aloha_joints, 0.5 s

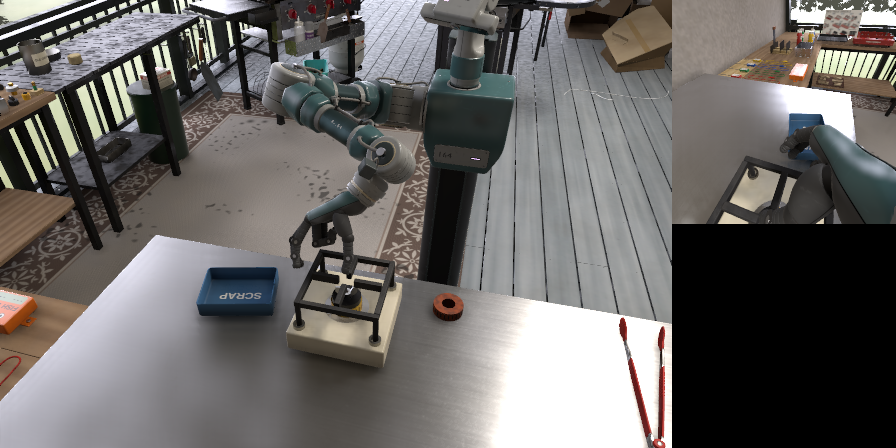R joints 117 36 -110 99 67 -98 161, 629 -159 144, 58 5 -81, 2 -100 -5, 74, tips 15 2 124, 24 91 125, 7 91 125, -10 41 61, -21 39 57. Torso joints 602. Base. Camera 1265 81 736, -76 -25 -60, -29 96 -3
[2.041, 0.623, -1.921, 1.735, 1.162, -1.711, 2.802, 0.77, 0.015, 0.002, 0.124, 0.024, 0.091, 0.125, 0.007, 0.091, 0.125, -0.010, 0.041, 0.061, -0.021, 0.039, 0.057, 0.602, 0.000, 0.000, 0.000]

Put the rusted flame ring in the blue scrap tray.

[2.067, 0.620, -1.923, 1.725, 1.183, -1.716, 2.783, 0.75, 0.015, 0.003, 0.124, 0.024, 0.090, 0.125, 0.007, 0.090, 0.125, -0.010, 0.040, 0.065, -0.021, 0.039, 0.059, 0.602, 0.000, 0.000, 0.000]
